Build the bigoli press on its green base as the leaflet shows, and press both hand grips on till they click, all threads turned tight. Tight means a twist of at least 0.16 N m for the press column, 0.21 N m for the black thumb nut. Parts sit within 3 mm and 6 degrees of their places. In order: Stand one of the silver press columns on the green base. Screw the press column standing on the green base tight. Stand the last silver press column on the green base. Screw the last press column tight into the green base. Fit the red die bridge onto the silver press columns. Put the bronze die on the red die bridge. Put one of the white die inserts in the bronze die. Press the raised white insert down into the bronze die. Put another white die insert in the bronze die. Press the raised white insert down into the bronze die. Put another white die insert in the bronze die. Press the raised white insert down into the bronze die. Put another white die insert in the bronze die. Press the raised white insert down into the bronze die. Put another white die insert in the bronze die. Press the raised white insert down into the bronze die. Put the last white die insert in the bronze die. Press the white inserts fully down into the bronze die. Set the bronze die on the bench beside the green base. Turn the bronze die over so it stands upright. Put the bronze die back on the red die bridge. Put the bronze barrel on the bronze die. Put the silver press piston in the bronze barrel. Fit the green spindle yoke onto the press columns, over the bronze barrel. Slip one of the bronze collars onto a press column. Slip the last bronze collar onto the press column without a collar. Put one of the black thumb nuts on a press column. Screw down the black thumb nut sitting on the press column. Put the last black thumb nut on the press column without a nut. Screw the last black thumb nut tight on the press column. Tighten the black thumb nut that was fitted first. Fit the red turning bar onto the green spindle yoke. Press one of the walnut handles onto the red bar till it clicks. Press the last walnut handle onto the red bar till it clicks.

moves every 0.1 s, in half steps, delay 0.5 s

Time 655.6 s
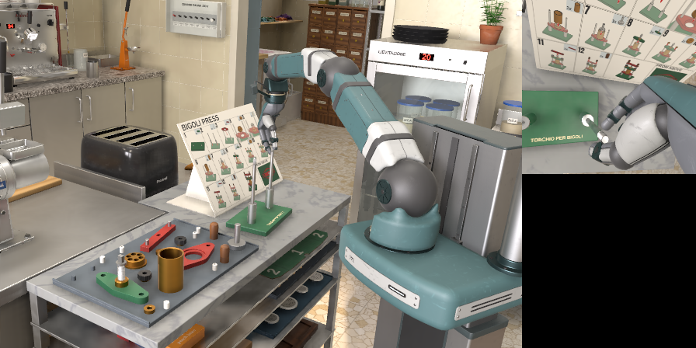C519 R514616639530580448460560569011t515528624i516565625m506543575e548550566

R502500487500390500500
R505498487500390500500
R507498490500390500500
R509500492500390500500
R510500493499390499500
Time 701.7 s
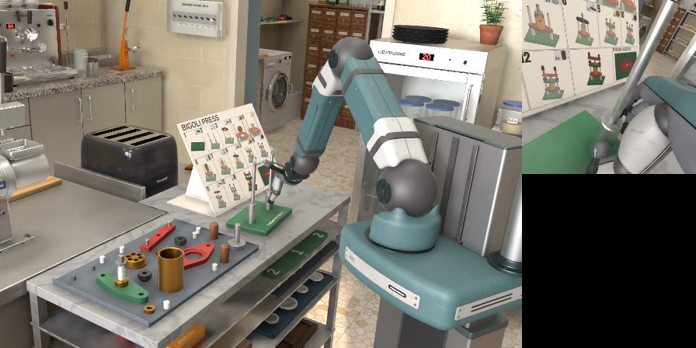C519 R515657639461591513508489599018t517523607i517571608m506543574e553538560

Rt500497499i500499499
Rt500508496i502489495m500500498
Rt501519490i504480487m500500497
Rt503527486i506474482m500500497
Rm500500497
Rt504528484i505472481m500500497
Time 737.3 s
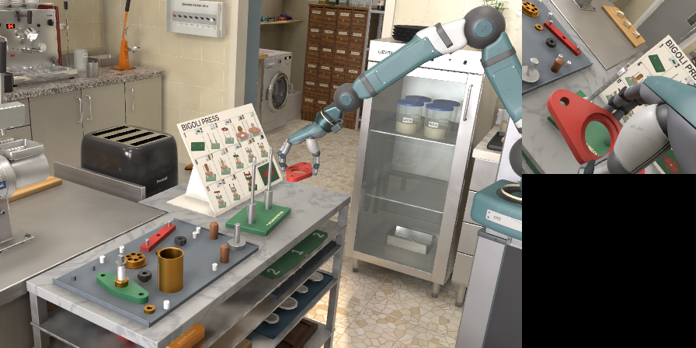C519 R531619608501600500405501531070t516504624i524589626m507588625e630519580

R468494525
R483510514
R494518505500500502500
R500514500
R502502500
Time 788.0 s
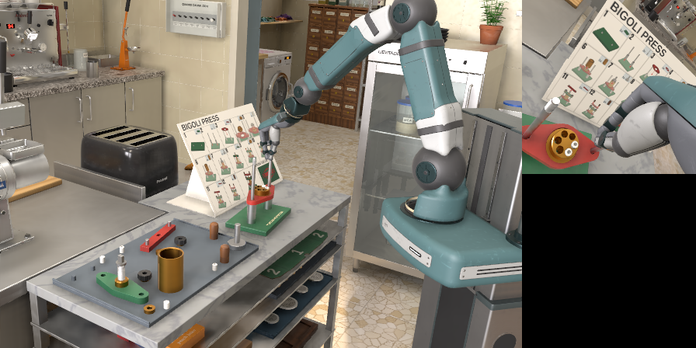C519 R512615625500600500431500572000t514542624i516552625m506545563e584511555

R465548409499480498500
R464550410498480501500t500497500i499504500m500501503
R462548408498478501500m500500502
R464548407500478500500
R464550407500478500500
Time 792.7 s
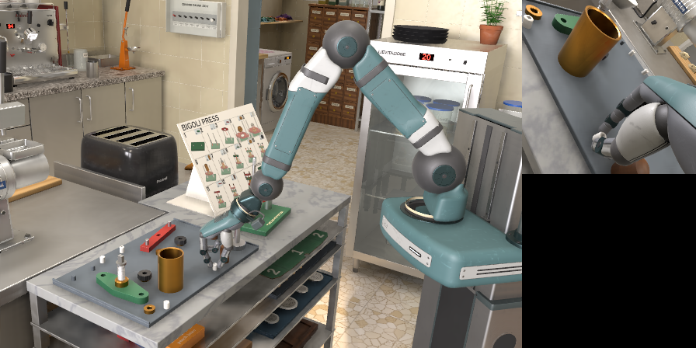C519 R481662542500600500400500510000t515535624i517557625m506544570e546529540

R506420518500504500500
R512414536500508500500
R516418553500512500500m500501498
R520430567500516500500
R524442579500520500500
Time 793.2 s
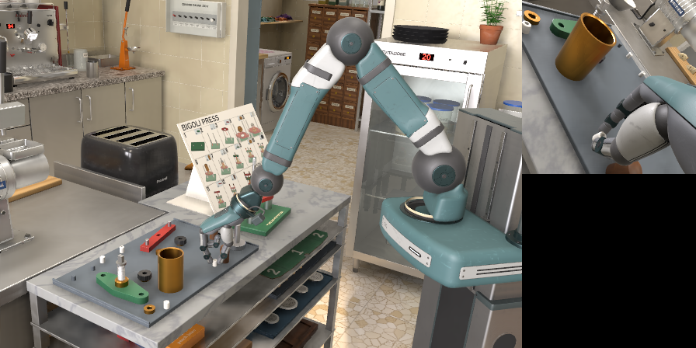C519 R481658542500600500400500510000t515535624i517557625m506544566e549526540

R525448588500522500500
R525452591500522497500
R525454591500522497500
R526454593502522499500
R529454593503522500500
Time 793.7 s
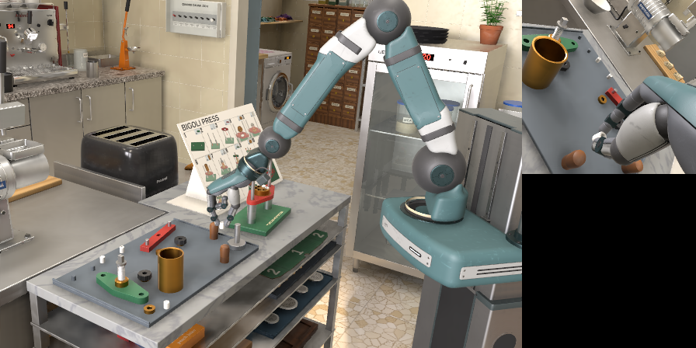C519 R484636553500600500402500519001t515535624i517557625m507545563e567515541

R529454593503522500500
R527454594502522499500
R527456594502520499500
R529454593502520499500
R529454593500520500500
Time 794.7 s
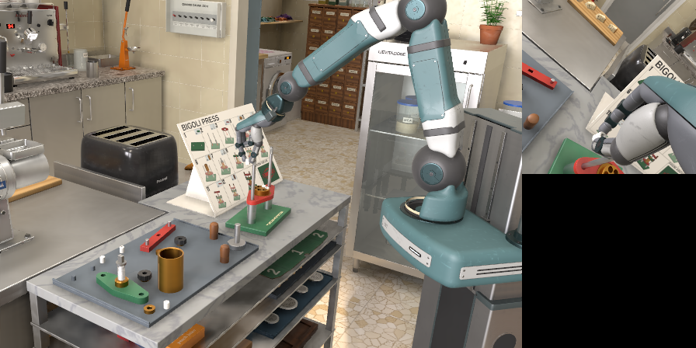C519 R498610601500600500417500556001t515535624i517557625m507545562e585509546

R510574534501506502500
R506590518501504502500
R505592506
R503590500
R502582499
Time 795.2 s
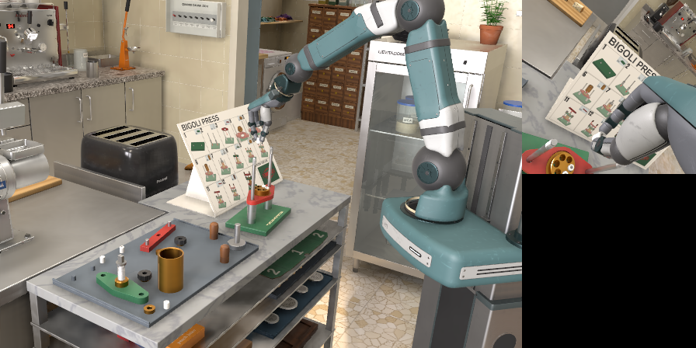C519 R505604623500600499428501569001t516535624i516557625m507545562e585510552

R500562500
R500538500
R502518499
hold
hold
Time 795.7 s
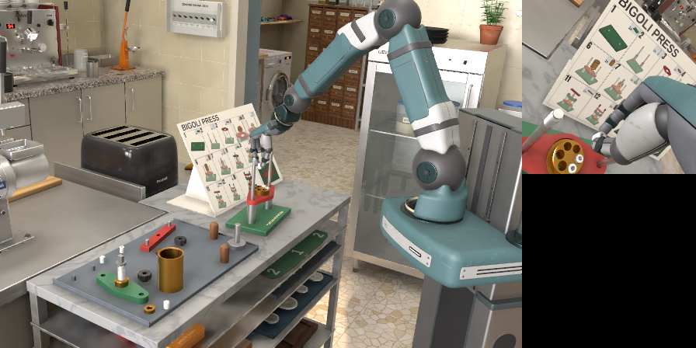C519 R506626628500600500430500572001t516535624i516557625m507545562e576516562

hold
R501506502
R501514502
R501516502
R500512500
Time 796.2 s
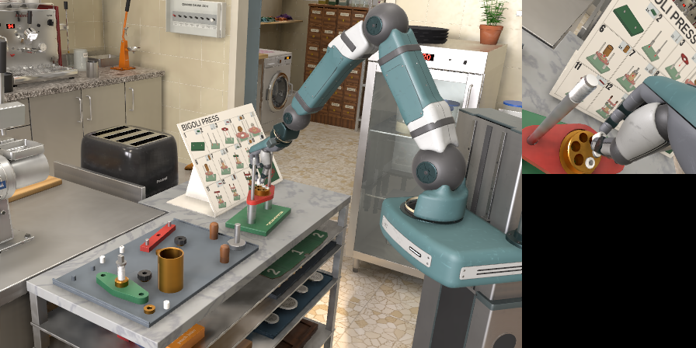C519 R506636628500600500430500572001t516535624i516557625m507545562e571519567

R500510500
R500512500
hold
hold
hold
Rt501506498i501495498
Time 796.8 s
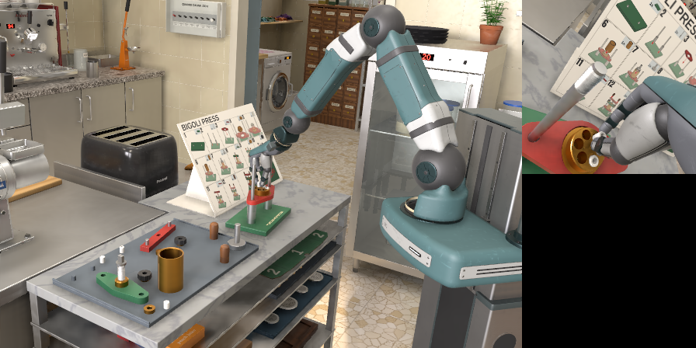C519 R506639628500600500430500572000t516535624i516557625m507545562e570520568

R502506499t499500500i500499500
R502502499t500498500i500502500
R500496500t500496500i500504500
R500490500
R500486500
R500486500m500499505
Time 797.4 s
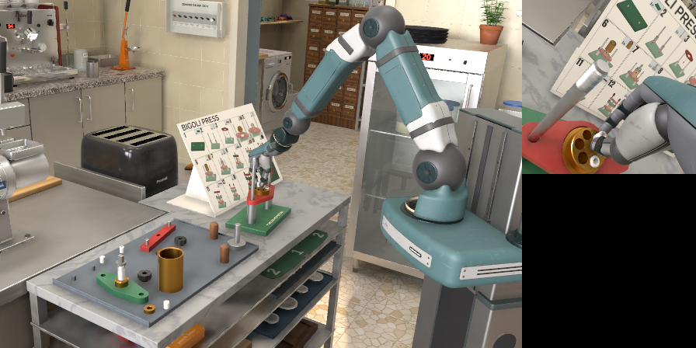C519 R506639628500600500430499572001t516535624i516557625m507545562e570521568

R498488501i499501500m500499504
Rt499499500i499501500m500499507
R500498500m500500504
Rt499504500i500496500m500500507
hold
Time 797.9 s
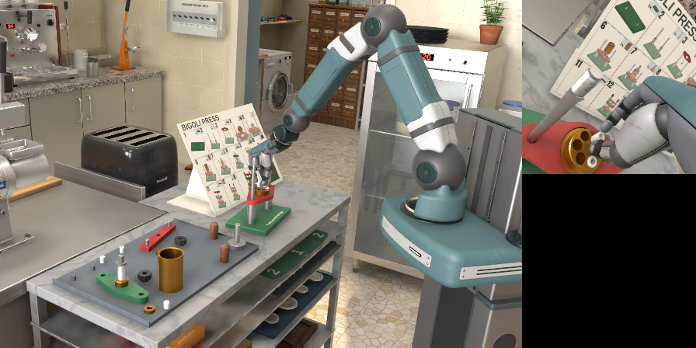C519 R506637628500600500430500572007t516531624i516562625m507545562e571520567

Ri501495500
Rt500503500i500495500
Rt500503500i500496500
Rt500503500i500495500
Rt500503500i501495500
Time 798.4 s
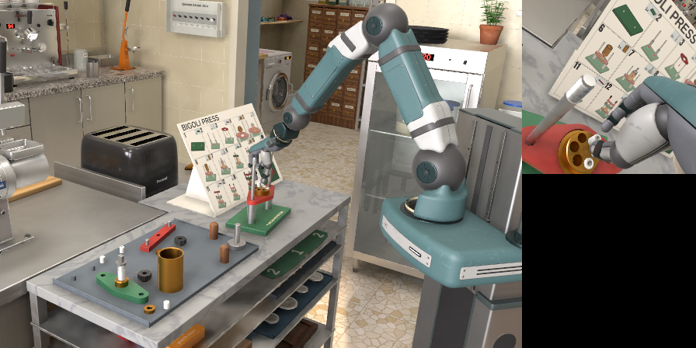C519 R506636628500600500430500572005t515532624i515561625m507543572e571519567

Rt500503501
Rt500503500
R500506500t500505500
R500512500t500504499i500495499
R502516499t500507497i501491497m500500498
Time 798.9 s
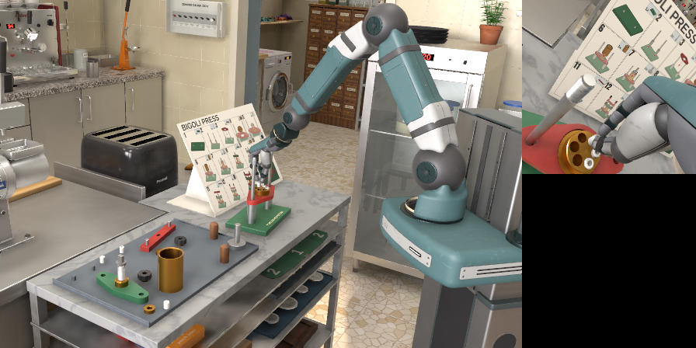C519 R506636628500600500430500572000t515537624i516554626m507543574e571519567

R503520498t501508497i502490497m500500497
R503524498i501492497m500500497
R504530495m500500497
R504534495t501509497i501492497m500500497
R506538495
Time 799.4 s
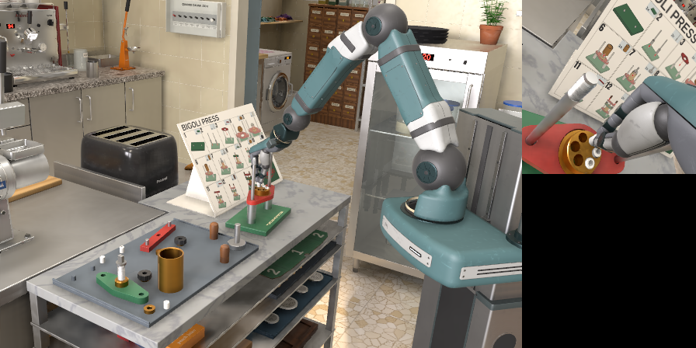C519 R506637628499600500430499572000t515540625i517552626m507543574e571520567

R505542496i502491497m500500497
R506540498
R506538495m500500497
R505538496
Rm500500497
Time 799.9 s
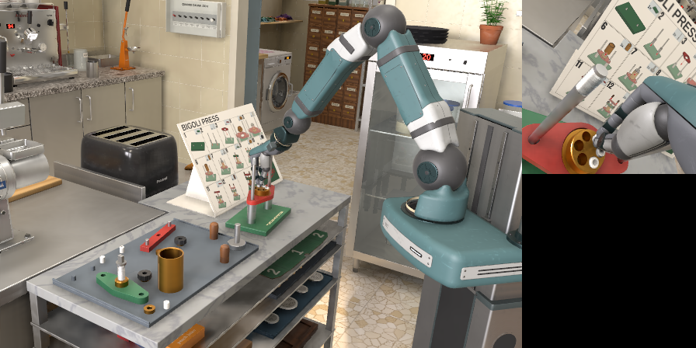C519 R506639628499600501430498572000t515540624i517550625m507544569e570520568

hold
R503536498
R504528499m500501499
R503520500
R501510502
R500498503
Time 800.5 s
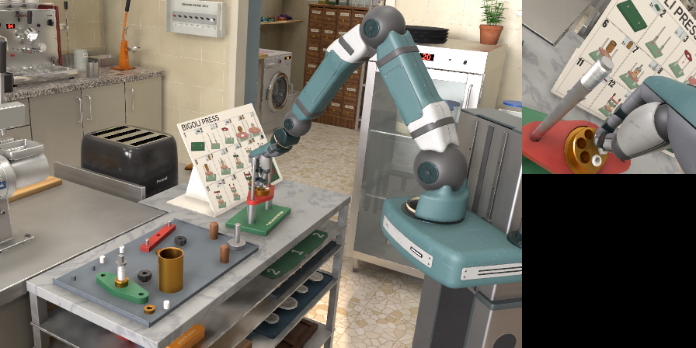C519 R506640628498600501430498572000t515541624i518551626m507544564e570521569

R501482502
R501462502i500493498
R500436500t501508498m500500501
R499416498
R495404496500498500500t501506499i501496499m500500503
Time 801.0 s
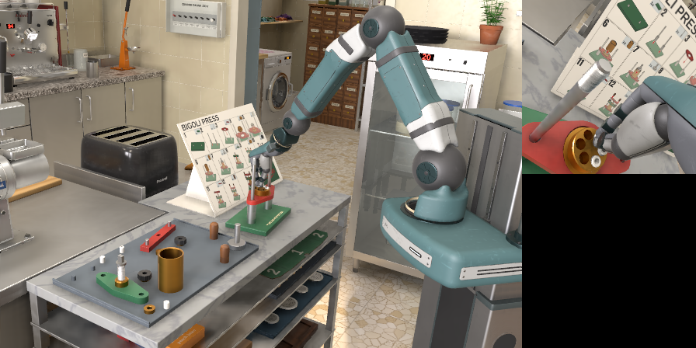C519 R506639628500600500430500572000t515540624i518550625m507545563e570521568

R488404491500496500500t501505499i501498500m500499503
R473426477500492500500t501502499i500502500m500499504
R456454463499488498500t500495500i498508501m500500506
R436492450499484498500t500490500i498512500m500500507
R425520441500482500500m500500506
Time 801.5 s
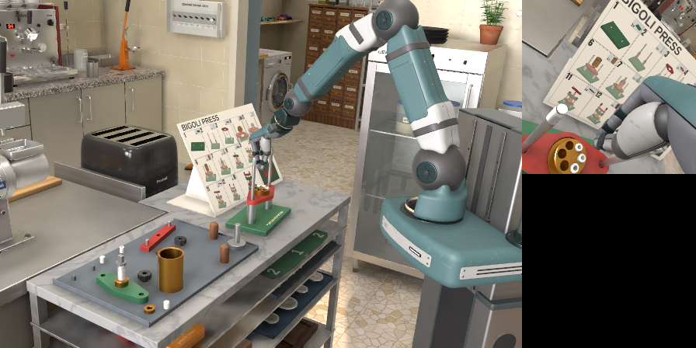C519 R506624628500600500430500571000t515539625i517549625m507545564e576516562

R421534436500480500500
R423538435500480500500
R424540434500482503500
R424542434500482503500
R423542435500482500500
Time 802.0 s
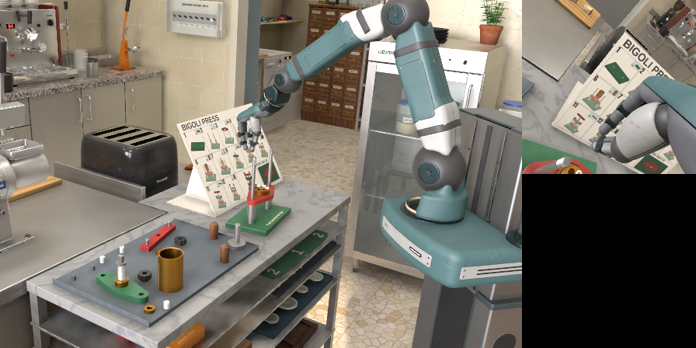C519 R495611619500600500423500563002t515534625i516559626m507544572e579513555

R423540435500484500500
R424540434498484501500
R425540436501484502500
R425540436501484502500
R424540437500486503500
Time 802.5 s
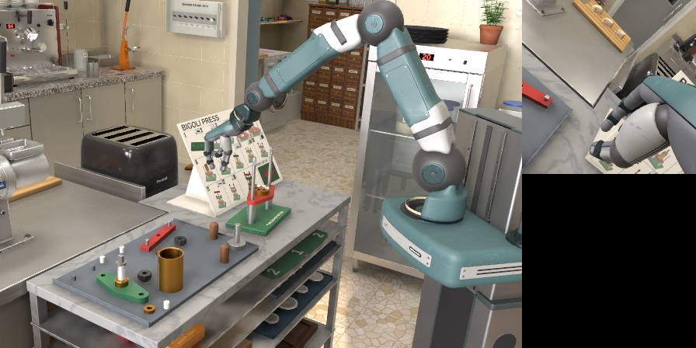C519 R474622602500600500413500549008t515530625i515563626m507544574e566518556

R424540437498486501500
R425540436500486500500
R425540436501486502500
R425540436500486503500
R427538437498488501500
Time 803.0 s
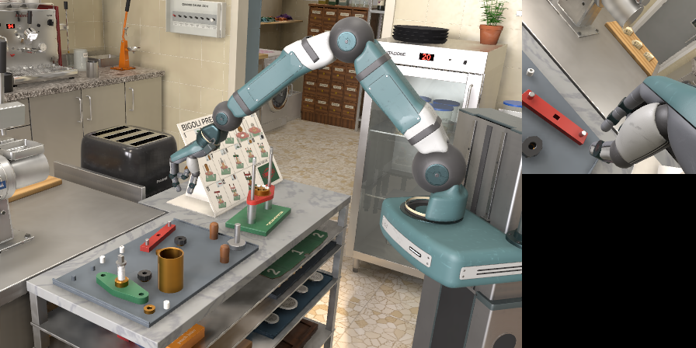C519 R454633586501600500406500534008t515530625i515563626m507544574e551527555

R429538441500488500500
R440532449501490502500
R453526460500494503500
R474522475
R490522490
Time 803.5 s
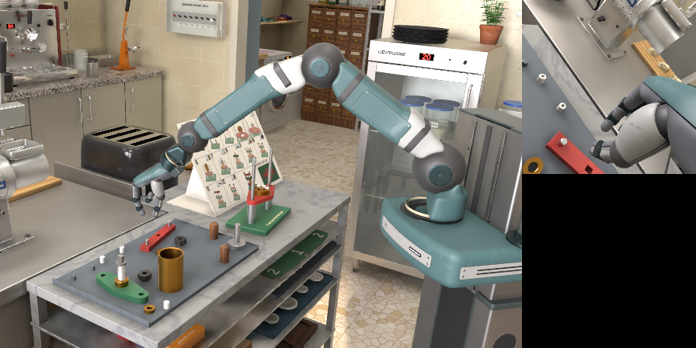C519 R434644569501600500402501522008t515530625i515563626m507544574e536541550

R498514497
hold
R500500500500498500500
R500500500
R500500500500500500500
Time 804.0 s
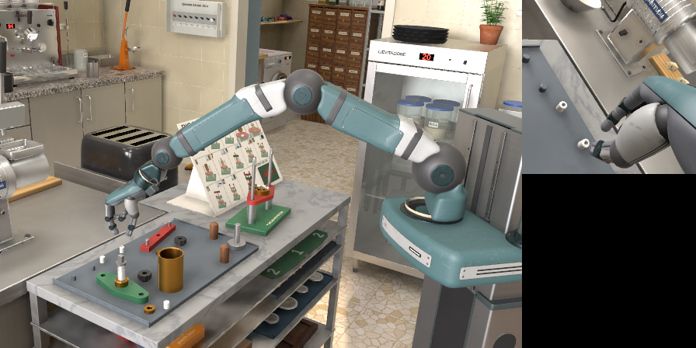C519 R421652558500600500401500516008t515530625i515563626m507544574e527556546

R500502500
R500510500
R501522502
R501530502
R500532503
R498528501
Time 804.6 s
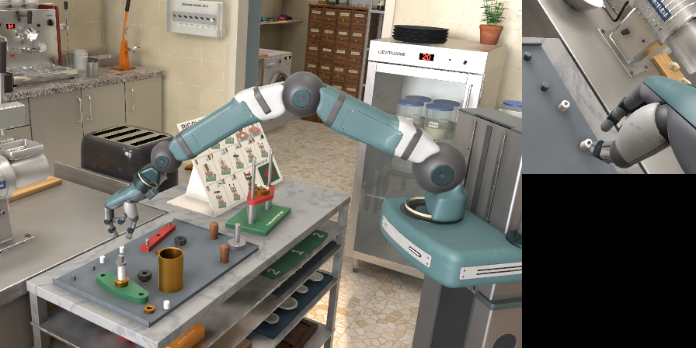C519 R421653558500600500401500515008t515530625i515563626m507544574e526557546

R500522500
R500510500
hold
hold
Rt500506500i500494500
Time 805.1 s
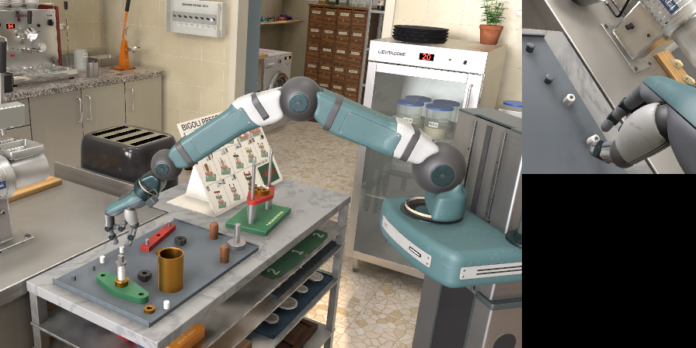C519 R421659559500600500401500515008t515530625i515563626m507544574e525560546

hold
Rt500506500i501494500
Ri501495500
Rt501505498i501494498m500500499
Rt501510496i502489496m500500497
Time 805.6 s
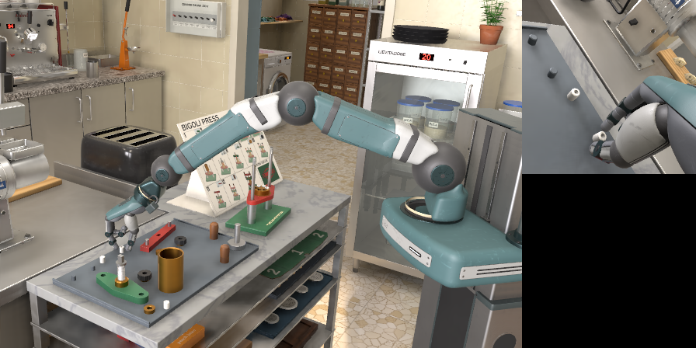C519 R421662559500600500401500515008t515530625i515563626m507544574e524562547

Rt501514495i502486494
Ri502487495m500500497
Rt501514495m500500497
Rm500500497
Rm500500497
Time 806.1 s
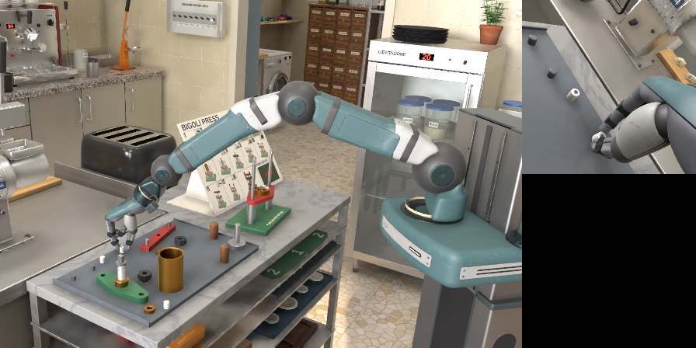C519 R421661559500600500401500515001t515535625i516558626m507544574e524562546

hold
Rm500500497
R500490500
R500472500m500500497
R510448507
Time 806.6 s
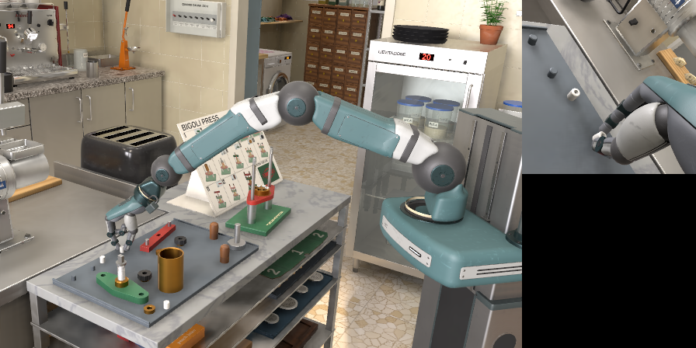C519 R421662559500600500401500515000t515536624i516557626m507544569e524562547

R526428518500502500500m500501497
R545424531500506500500
R565438544500510500500
R576450553499512498500
R580454558499512498500
R580456558502512499500
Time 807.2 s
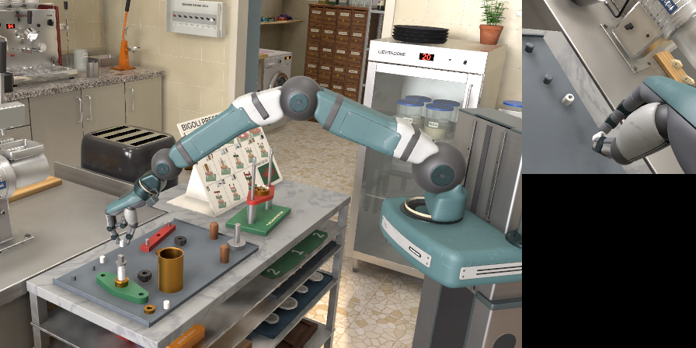C519 R422656559500600500401500516000t515536624i516557626m507544565e526558547

R581456560500512497500
R581456560499514498500
R582456561499516498500
R582456561499516498500
R581456560502516499500
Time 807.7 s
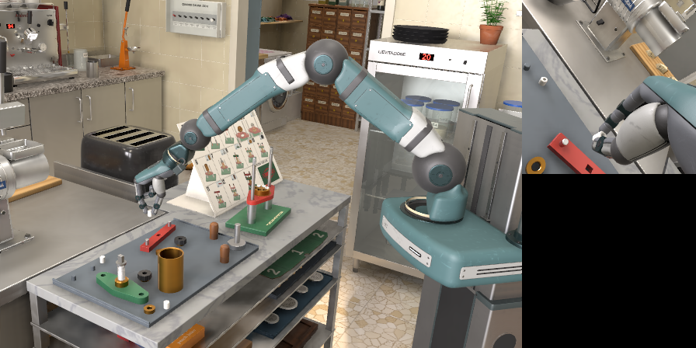C519 R439639571499600500403499524000t515536624i516557626m507545563e539537550

R582456561502516499500
R582456561500516497500
R582456561500518497500
R582454561500518500500
R582456561500518500500
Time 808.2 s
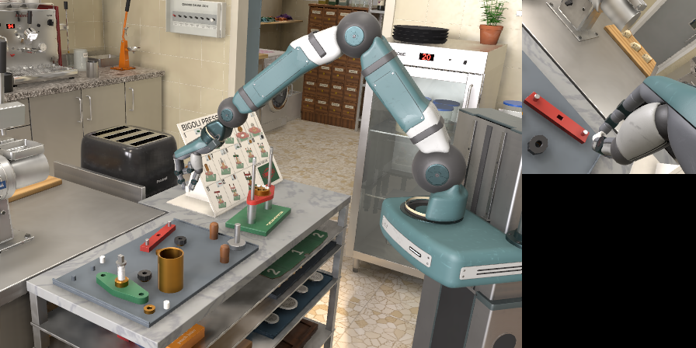C519 R461627586499600500407500537000t515536624i516557626m507545563e556523553

R582456561499520498500
R583460563499520498500
R583466563500520497500
R577490558502518499500t502513496
R563524548500516500500
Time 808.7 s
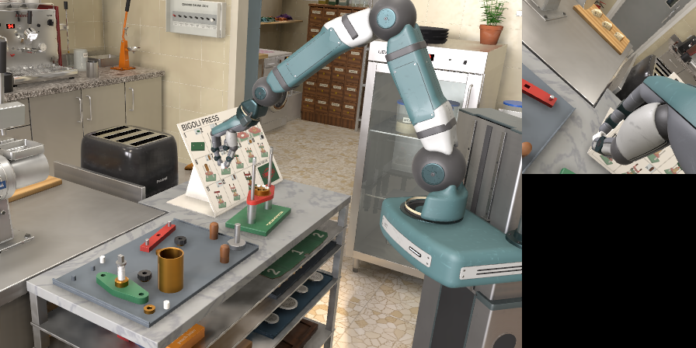C519 R483615602499600500414499552000t515536624i516557626m507545563e573514552

R542560534499512498500
R521586519
R510596510
R504594505
R503580500
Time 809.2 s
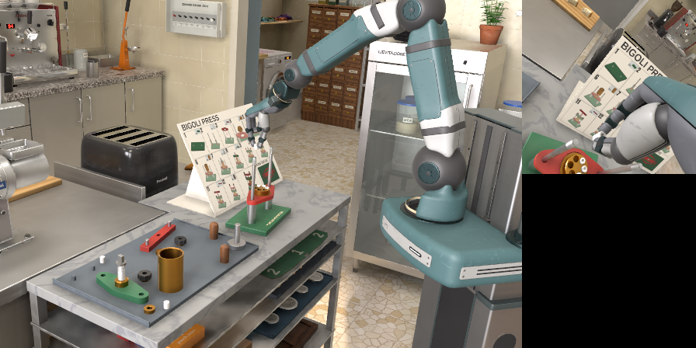C519 R505606617499600500425500567000t515536624i516557626m507545563e586509550

R501556502501500502500
R500530500
R502512499
hold
hold
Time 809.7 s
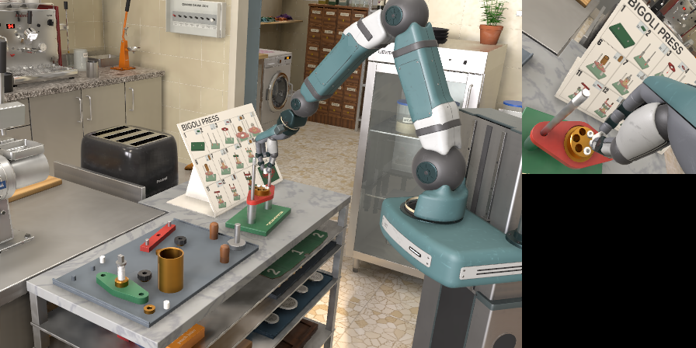C519 R510628621500600499429501570000t515536624i516557626m507545563e578514559

hold
R498506501
R500512503
R501514502
R500512500
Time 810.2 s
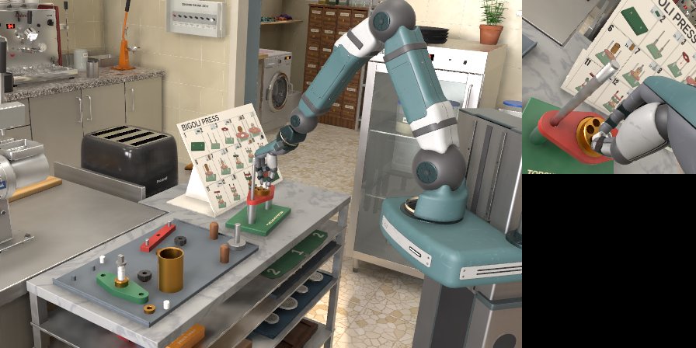C519 R511636621500600500429500571000t515536624i516557626m507545563e574517563

R500510500
R500510500
R500510500
hold
hold
Rt501510497i502490496
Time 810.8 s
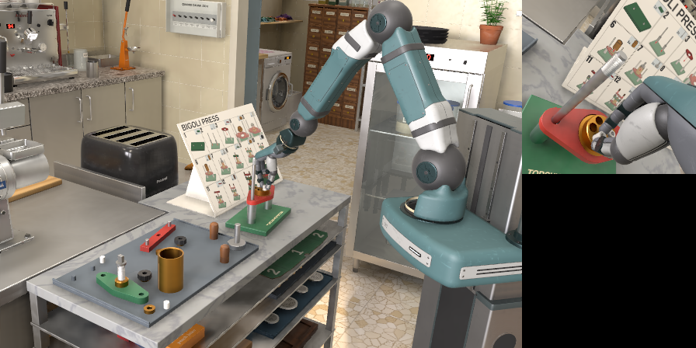C519 R510639622500600500429500571000t515536624i516557625m507545563e573518565

R502504499t500503499i500497499
R502500499t500499500i500501500
R500496500t500497500i500503500
R500488500t500495500i499504500
R500480500
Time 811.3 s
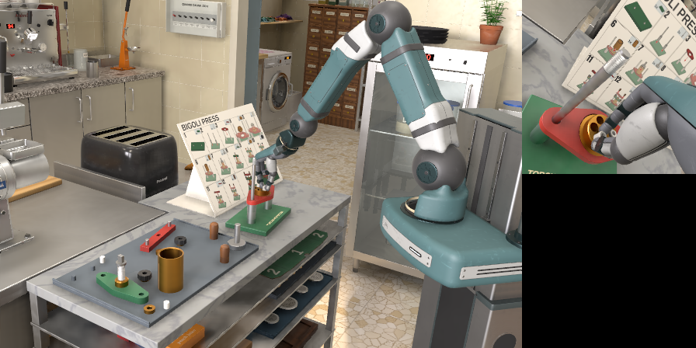C519 R510639622500600500429499571000t515536624i516557625m507545563e572518565

R500484500t500498500m500500502
Ri500501500m500499505
Rm500497506
Rt500505500i501494500m499499510
hold
Ri501494500
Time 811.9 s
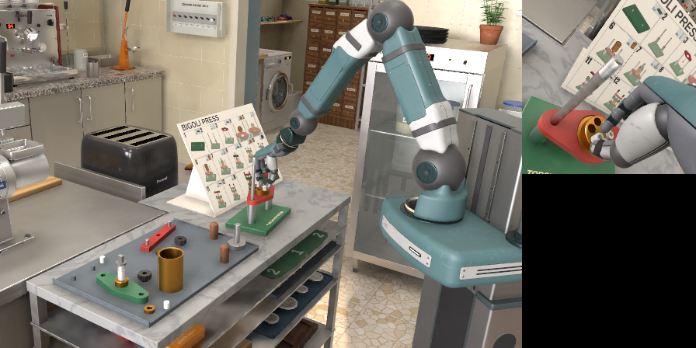C519 R510637622500600500429500571007t515531624i515562626m507545563e574517564

Rt500504500i501494500
Rt500504500i501494500
Ri500494499
Rt500504500
R500506500t500504500
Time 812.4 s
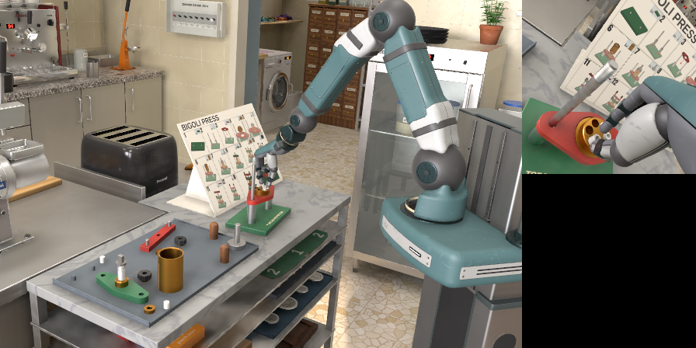C519 R510636622500600500429500571002t515534624i516559626m506543573e574517563

R502512499t500505500i500499500
R502516499t500503499i501496499m500500499
R503522498t500507497i501492497m500500497
R505530496i502491497
R505534496t501507498m500500497
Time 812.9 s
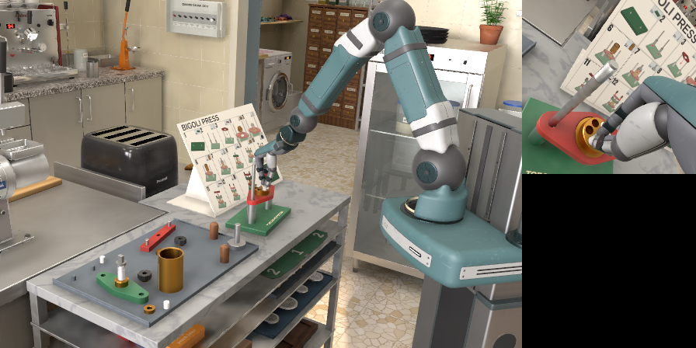C519 R510636622500600500429500571000t515538624i517551626m506544574e574517563

R505536496m500500497
R505536496t501508498i501491497m500500497
hold
R505536496m500500497
R505536496
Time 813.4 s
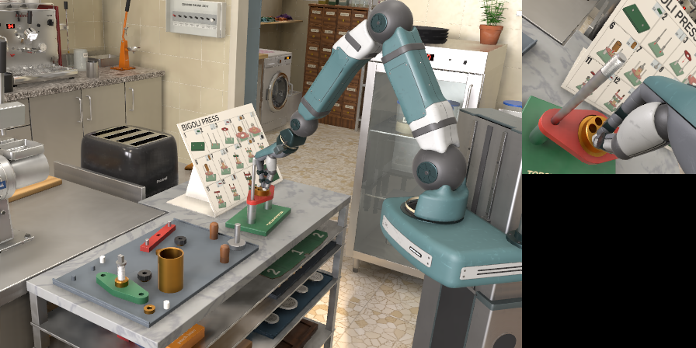C519 R510639622499600501429499571000t515540624i517551626m506544572e573518565

Rt501508498i501493498m500500497
R506534495496500495500
R505526496t501509497m500501498
R504518499
R503508500
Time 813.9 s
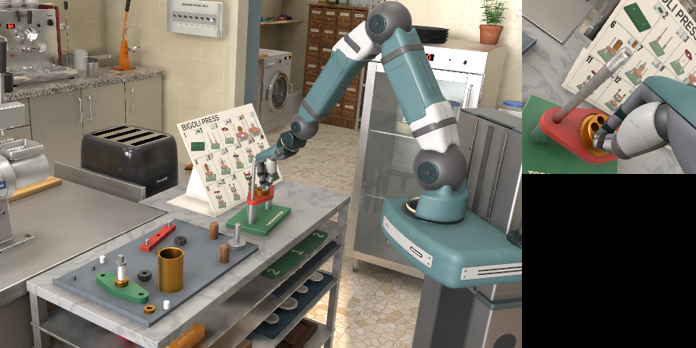C519 R510640622498600502429498571000t515539625i517549625m506544568e572518565

R501496502
R501478502t501509497i501492497
R501458502t501505499i500499500
R500430500i500499500m500499503
R500410500m500499505
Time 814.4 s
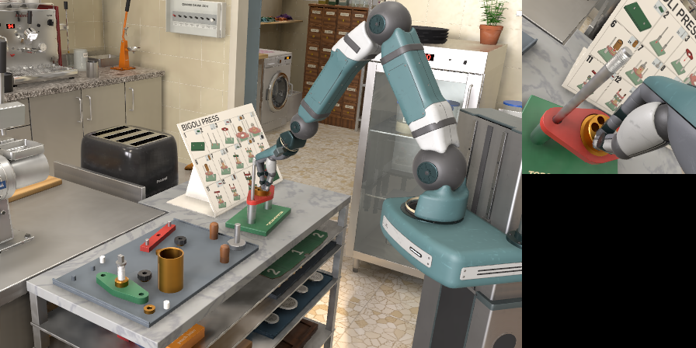C519 R510640622499600501429498571000t515539625i517549625m506545565e572518565

R499398498t501510497i501493497
R494398495500498500500t501510497m500500501
R477414482500494500500t501505498i501496498m500500501
R459440468500488500500t500496499i499506500m500500503
R438476453499484498500t501489500i499512500m500500505
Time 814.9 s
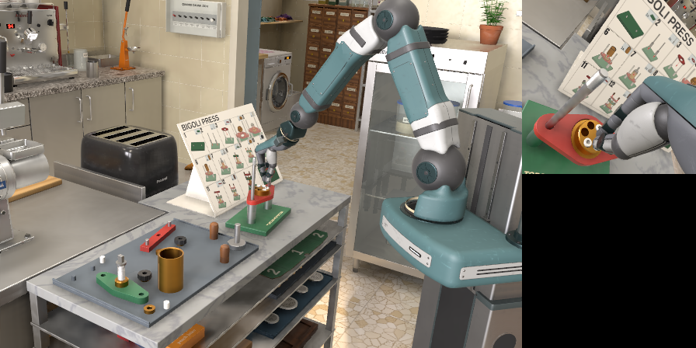C519 R510631622500600500429500571000t515539625i517550625m506544565e577515561

R425510441499480498500m500500502
R418530436500478500500m500500502
R417538434501480502500t500497500
R419540433500480503500i499502500
R417542432498480501500m500500501
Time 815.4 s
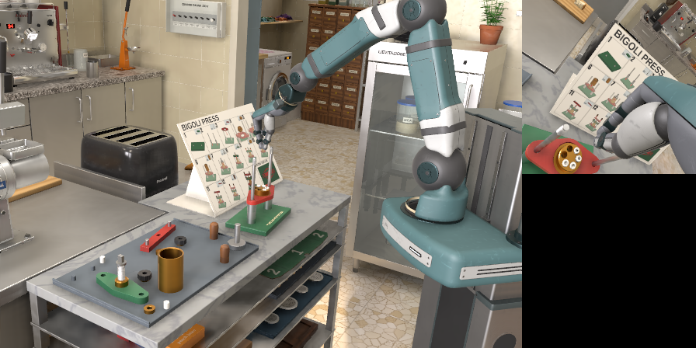C519 R506607618500600500426499567000t515540624i517552625m506544570e586509550

R417542434500482500500
R417542434500482500500
R419540433500482503500
R420540432500484503500
R420540432498484501500
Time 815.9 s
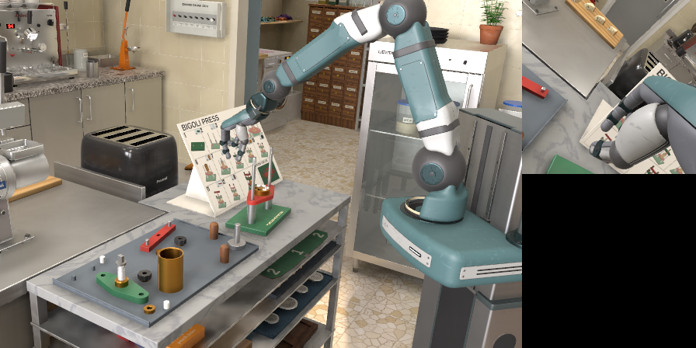C519 R485613602500600500414500552008t515530624i516563625m506544574e575513552

R420542435500484500500
R420542435501484502500
R420540435500486503500
R420540435500486503500
R420540435500486500500
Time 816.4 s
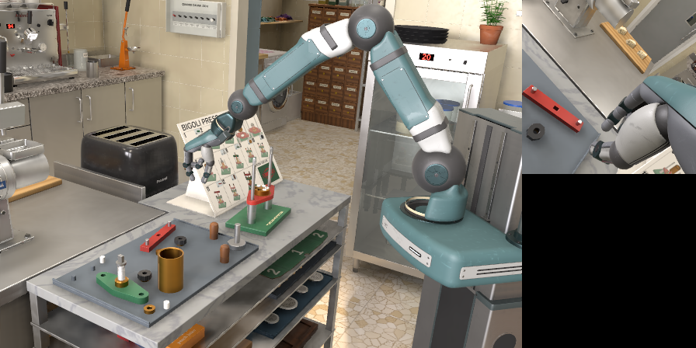C519 R463625585500600500407500536009t515530624i515564625m506544574e558521552

R420542435500488500500
R420542435500488503500
R421540436500488503500
R424538437500490503500
R434534447500492503500
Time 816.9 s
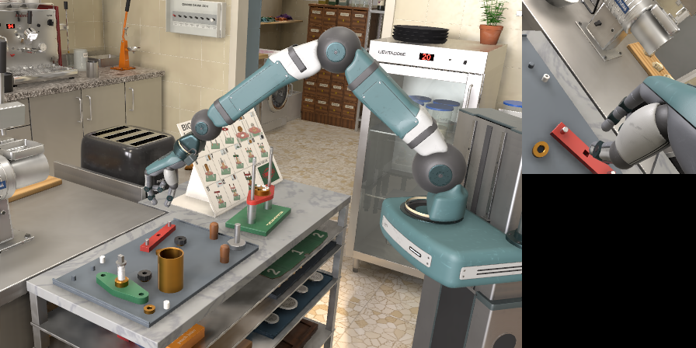C519 R441636568500600500403500522009t515530624i515564625m506544574e542534548

R449528458501492502500
R471524477
R487522489
R496514498
hold
